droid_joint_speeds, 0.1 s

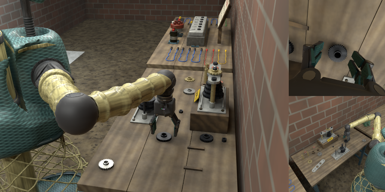R joints 45 108 131 133 -83 -80 -15, 421 -526 46, 0 -1 -100, -71 71 -1, 83. Torso joints 501. Base. Camera -232 -1480 784, 45 77 -44, 86 -51 -3

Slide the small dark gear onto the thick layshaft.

[-0.88, 0.34, 0.59, 0.00, 0.18, 0.48, -0.07, 0.26, 0.001, 0.000, 0.000, 0.00]
